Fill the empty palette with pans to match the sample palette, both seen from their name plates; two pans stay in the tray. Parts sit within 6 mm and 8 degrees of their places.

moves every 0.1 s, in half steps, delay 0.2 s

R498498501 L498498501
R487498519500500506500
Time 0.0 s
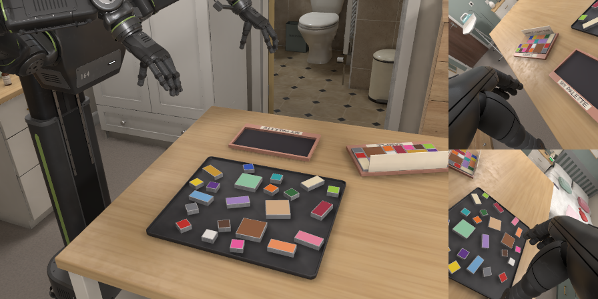C530 R455585473500600500588500452081t513490603i518589604m503590605r489590602l476588586e362546461 L514598572500600500412500548080t513510603i518411604m503410605r489410602l476412586e473557657

R469498547497498518500
R452498574496496526500e511454528
R442498589495496533500e512438538
R439500594494496535500e513426550
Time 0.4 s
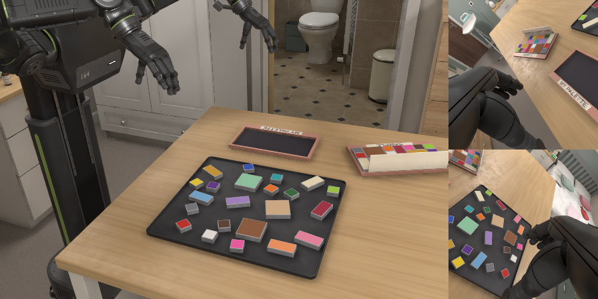C530 R452585478493600499588506453081t513490603i518589604m503590605r489590602l476588586e362543463 L514598572500600500412500548080t513510603i518411604m503410605r489410602l476412586e473557657

R437500595495496537500e519424555
R437500595495496537500e519422563
R437500595495496537500e521426567
R437500595495496537500e521426575
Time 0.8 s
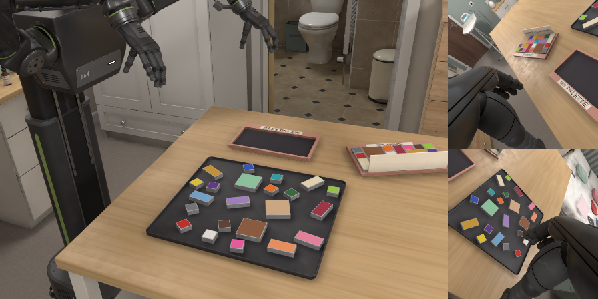C530 R442585493475597496587520455081t513490603i518589604m503590605r489590602l476588586e364532471 L514598572500600500412500548080t513510603i518411604m503410605r489410602l476412586e473557657

R435500595495496537500e524436572
R446500577497496530500e522454556
R465500549500498521500
hold
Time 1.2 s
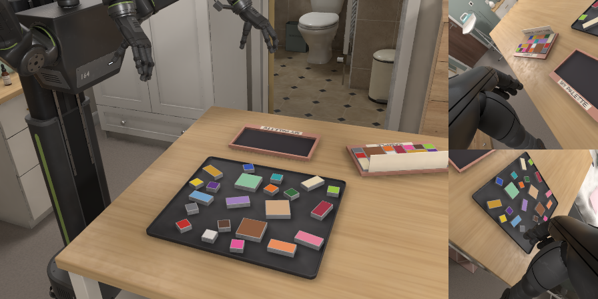C530 R432585507458590492583535456081t513490603i518589604m503590605r489590602l476588586e367521482 L514598572500600500412500548080t513510603i518411604m503410605r489410602l476412586e473557657

hold
R496500501501500502500
hold
hold
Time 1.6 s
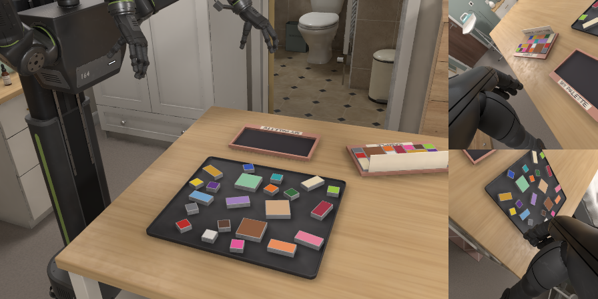C530 R430585510453588492581539456081t513490603i518589604m503590605r489590602l476588586e369520483 L515598572500600500412500548080t513510603i518411604m503410605r489410602l476412586e473557657

Rm500498500
Ri498500500m500484499r500491501l500498501
Ri496500500m500463488r500464495l502480506
Ri496500500m501454468r502446473l505455497
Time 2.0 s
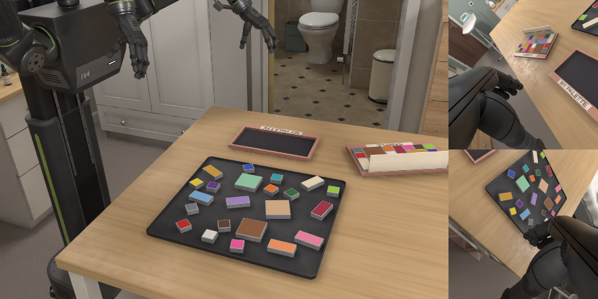C530 R430585510453588492581539456081t513490603i517589604m503585605r489588602l476587586e369520483 L514598572500600500412500548080t513510603i518411604m503410605r489410602l476412586e473557657

Ri497500500m502465463r502457456l506449473
Rm501485474r502481461l503468461
Rl501490471
Rm500499495l500500486
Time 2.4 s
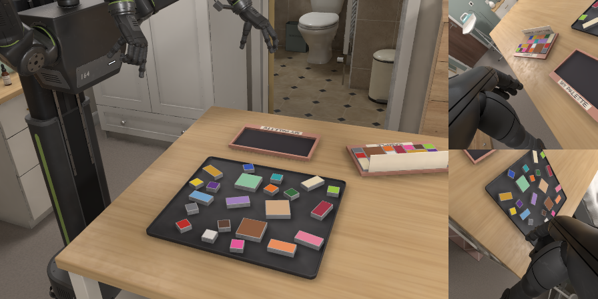C530 R430585510453588492581539456061t513490603i513589604m505537569r491533563l482532564e369520483 L514598572500600500412500548080t513510603i518411604m503410605r489410602l476412586e473557657

Rm500500496r500500498
Rl501501498 B504497505
Rl500500499 B514490519
R499500496l500500499 B527482536
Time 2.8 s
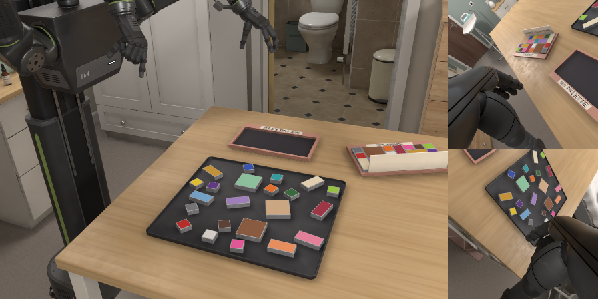C530 R430585510453588492581539456061t513489603i513589604m505537563r492533556l482532551e369520483 L515598573500600500412500547080t513510603i518411604m503410605r489410602l476412586e473557657

B537475551
B544471559
B545470560
B540473554
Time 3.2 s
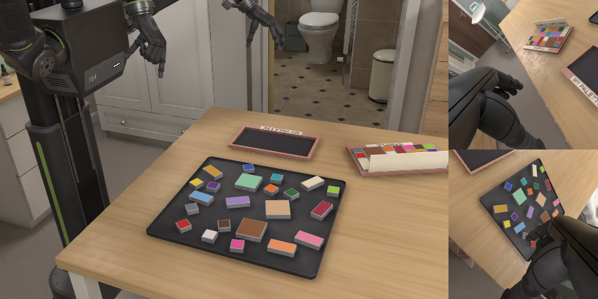C530 R448585503455588486586539468061t513489603i513589604m505537563r492533556l482532550e392520469 L523598577500600500406500535080t513510603i518411604m503410605r489410602l476412586e471557655

B531479542
B518487525
hold
hold
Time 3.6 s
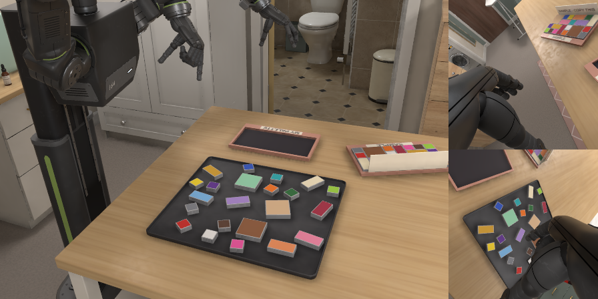C530 R467585499456588480589540479061t513489603i513589604m505537563r492533556l482532550e413520458 L531598582499600500403499523080t513510603i518411604m503410605r489410602l476412586e468557653

hold
hold
hold
hold
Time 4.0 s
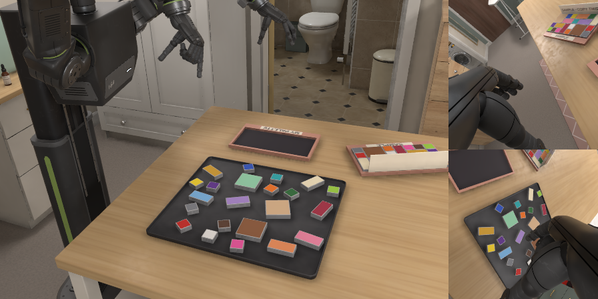C530 R466585500457588480590539479061t513489603i513589604m505537563r492533556l482532550e414520458 L531598583500600500403500523080t513510603i518411604m503410605r489410602l476412586e468557653

hold
hold
hold
hold
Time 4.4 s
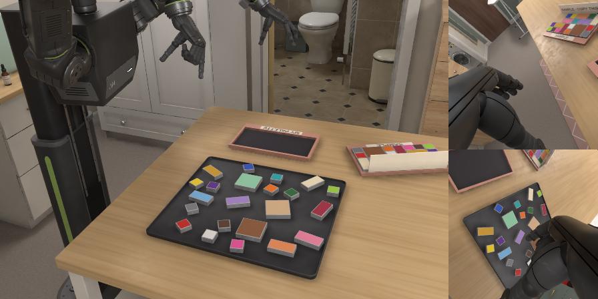C530 R466585500457588480590539479061t513489603i513589604m505537563r492533556l482532550e414520458 L531598583500600500403500523080t513510603i518411604m503410605r489410602l476412586e469557653

hold
R497520484503496497500t500502501i500498501 L503498522500496500500
R498542467508494493500t500507501i500493501 L510498545500492500500
R498568446513490488500t500510499i500489497 L517498576500486500500
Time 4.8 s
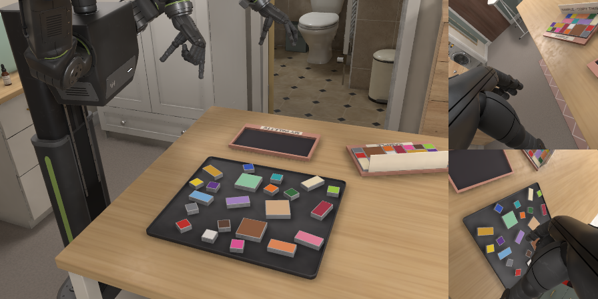C530 R466585500457588480590539479060t513490603i513589604m505537563r492533556l482532550e414521458 L531598584500600500403500523080t513510603i518411604m503410605r489410602l476412586e468557653

R500586431516486483500t500512494i500488491 L522500598500480500500
R499600421515484481500i500491488e468596397 L523500610502478499500
R499610415517482480500i500491489e461626388 L522500612502476499500
R498614413517482480500i500490494e451650389 L520500599502480499500
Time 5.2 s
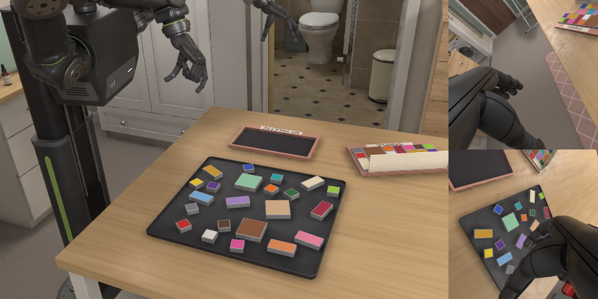C530 R466597491465592484594533488035t516507603i513573597m505537563r492533556l482532550e410531445 L534598597500600500401500514080t513510603i518411604m503410605r489410602l476412586e464561659

R498618413516482478500t499496490i501491497e438670400 L516500579502482499500
R498618411514482479500t499500488i501497499e422678417 L510498551
R498618411514482477500t500508491i500498500e408680438
R497618409512484477500t501511494e400660462
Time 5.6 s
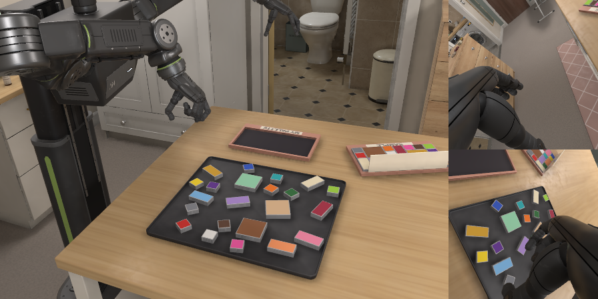C530 R467615478477597490597524501031t513506596i514563591m505537563r492533556l482532550e401556428 L537598611500600500400500504080t513510603i518411604m503410605r489410602l476412586e459564664

R496618407512484477500t500504500i501493498m500500499r500500499e395630480
R497616409510484478500t500501500i500499500
R497608417510482478500t499502499i500498500
R496594434508484479500t501512496i501492498m501500498r500501498l501501498
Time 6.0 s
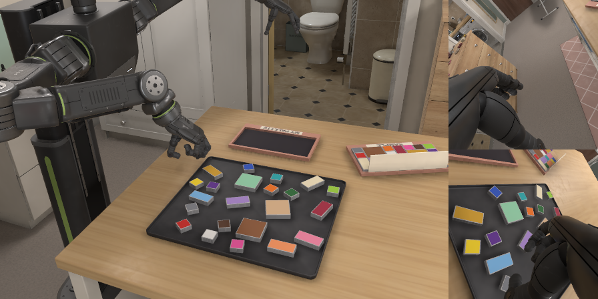C530 R468634464489599496599512511021t513514592i514559590m505537562r492533555l482532550e386578424 L537598613500600500400500503080t513510603i518411604m503410605r489410602l476412586e459564664

R496578453505486482500t501503499i500502500m500500501r500501500l501500500
R497552471m500500501r500500501
R497528484502496493500t500496501 L499500498
hold
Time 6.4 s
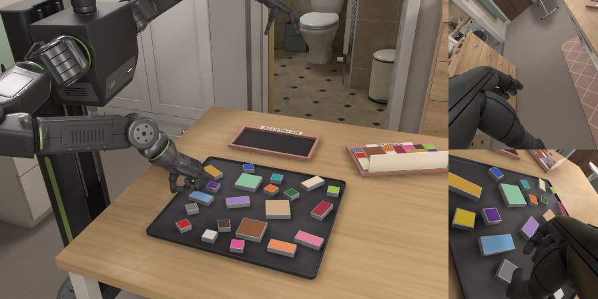C530 R468647456498600499598502520016t514519590i514559591m505537562r492534555l482533549e379583425 L537598613500600500400500503080t513510603i518411604m503410605r489410602l476412586e459564664

R499504496
hold
hold
hold
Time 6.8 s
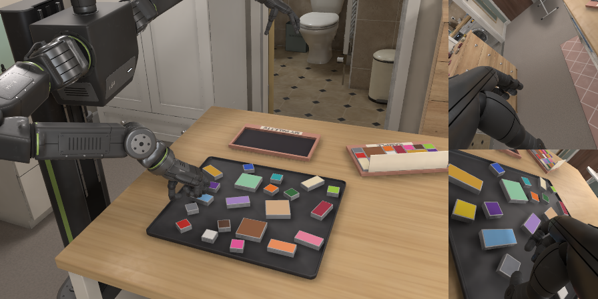C530 R468648456500600500598500520019t514517590i514561591m505537562r492534556l482532550e378584425 L537598613500600500400500503080t513510603i518411604m503410605r489410602l476412586e459564664

hold
L499498496
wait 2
R501520497500492500500
R503538497500484500500
R501546497
R499542498500490500500
R499530498
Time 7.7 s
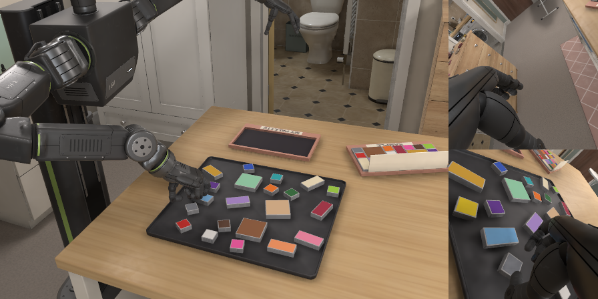C530 R468651456500600500597500525019t514517590i514561591m505537562r492534556l482532550e380583424 L537598612500600500400500503080t513510603i518411604m503410605r489410602l476412586e459564664

R499518498
hold
R499504498
hold
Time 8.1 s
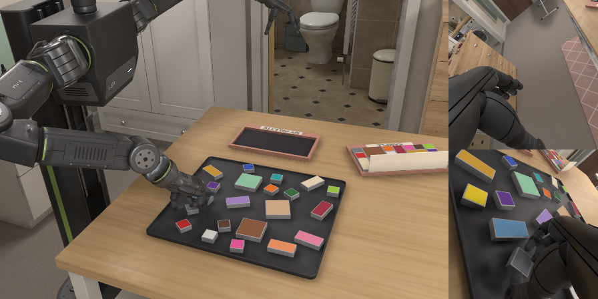C530 R468656455500600500596500527019t514517590i514561591m505537562r492534556l482532550e382583424 L537598612500600500400500503080t513510603i518411604m503410605r489410602l476412586e459564664

Rt500503500i500498500
Rt500505500i500496501
Ri500496501
Ri500495500
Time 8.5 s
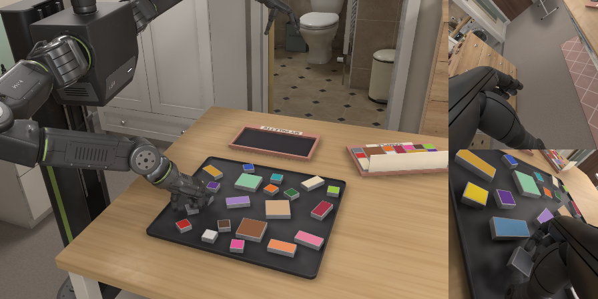C530 R468656455500600500596500527016t514520590i514560591m505537562r492534556l482532550e382583424 L537598612500600500400500503080t513510603i518411604m503410605r489410602l476412586e459564664

Rt500498500i500499499
Rt500501499i500497498m500500499r500500499l500501499
Rt501505498i501495497m500500497r500500497l500500498
Rt501506498i501494498
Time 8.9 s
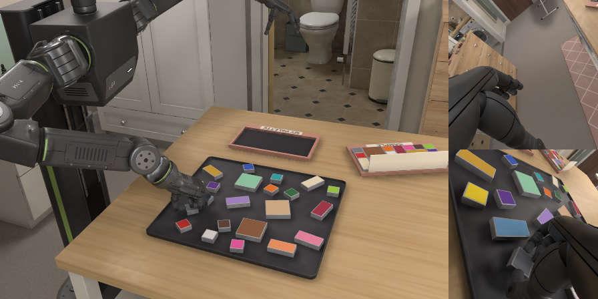C530 R468656455500600500596500527015t514520591i514558591m505537562r492534555l482533550e382583424 L537598612500600500400500503080t513510603i518411604m503410605r489410602l476412586e459564664

Rt501507498i501494498m500500497l501500498
R499490498m500500497r500500498l501501498
R500476500i501493498r500500498
R502458508500504500500m500500497r500500498l500500498
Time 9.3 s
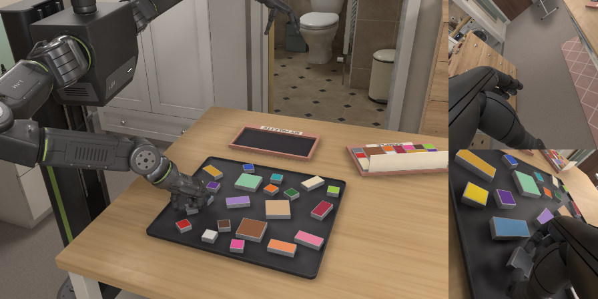C530 R468656455500600500596500527013t514521590i514557591m505537558r492533552l483533547e382583424 L537598612500600500400500503080t513510603i518411604m503410605r489410602l476412586e459564664

R508448520500506500500r500500498l500500498
R519446549500512500500
R530452577500518500500m500500498r500500498l500500498e557486495 Le500498500
R540466603500522500500
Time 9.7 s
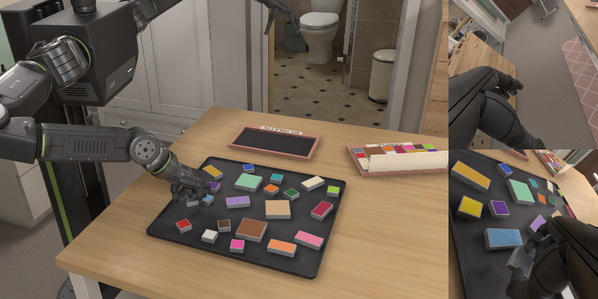C530 R469649458500600500597500525013t514521590i514557591m505537555r492533550l482533545e382583424 L537598612500600501400500503080t513510603i518411604m503410605r489410602l476412586e459564664

R547482619501524497500
R552490626501526497500m500501499r500501499l500501499
R553496630501526497500
R551498631501526497500
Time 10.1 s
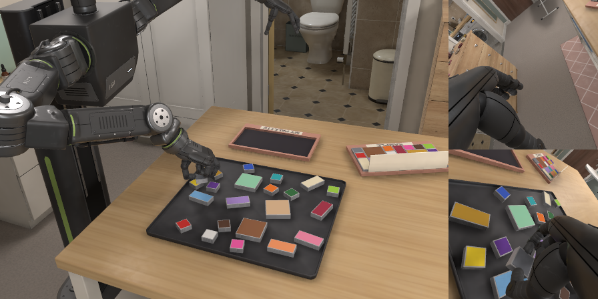C530 R476645475499600499599501512013t514521590i514557591m505537554r492534548l482534543e399580424 L537598612500600500400500503080t513510603i518411604m503410605r489410602l476412586e459564664

R549498633501526497500e674496563
R549498633503526497500r500501499l500501500e672490583
R549498633501526497500e664492596
R549498631501524497500e656476617
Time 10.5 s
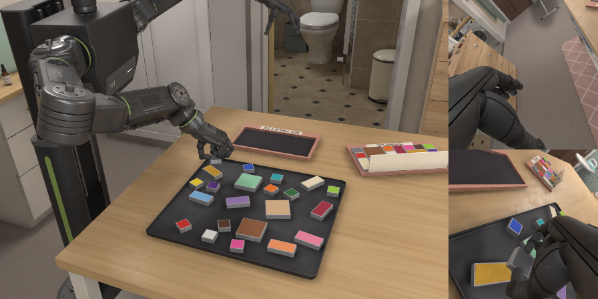C530 R484645496499600499600501498013t514521590i514557591m505538553r492534548l482535543e426579432 L537598612500600501400500503080t513510603i518411604m503410605r489410602l476412586e459564664

R549500631501524497500e644460634
R549498631501524497500e631438654
R547498632499524498500e614428672
R548498630499524498500e593444672
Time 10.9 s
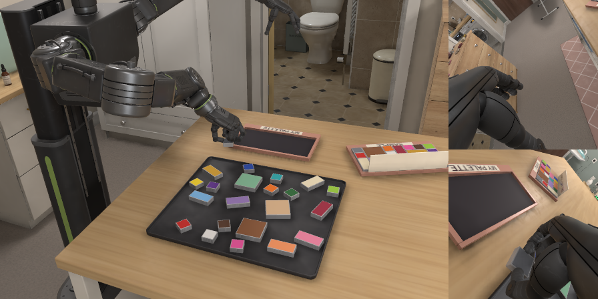C530 R493645517500600500599500485013t514521591i514557591m505538553r492535547l482535543e450574451 L538598612500600501400500503080t513510603i518411604m503410605r489410602l476412586e459564664

R548498628499526498500e573486655
R546502622501526497500e556516642
R539510613502524499500
R530524589502522499500
